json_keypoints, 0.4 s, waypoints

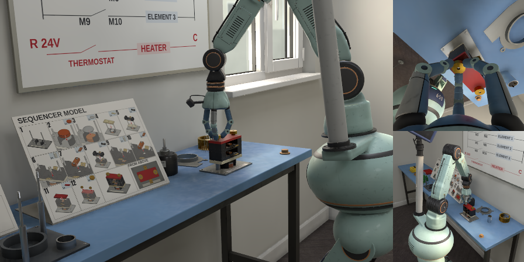R 343 162 128, 0 0 -100, 41 -91 0, 21, tips 0 -19 146, 16 9 146, -16 10 146. Base. Camera -562 1434 445, 60 -77 -19, -79 -61 -4
{"arm": {"points": [342.9, 161.7, 247.8, 334.8, 181.0, 127.8, 351.9, 143.4, 127.8], "thumb": [0.0, -18.9, 146.1], "index": [16.1, 8.6, 146.4], "middle": [-16.0, 9.9, 145.6]}, "base": [0.0, 0.0, 0.000]}

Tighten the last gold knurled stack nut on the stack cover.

{"arm": {"points": [342.5, 162.1, 247.7, 349.7, 173.5, 127.7, 336.2, 150.9, 127.7], "thumb": [0.0, -7.2, 140.9], "index": [-1.9, 0.5, 137.4], "middle": [-3.0, -0.2, 138.7]}, "base": [0.0, -0.1, 0.000]}
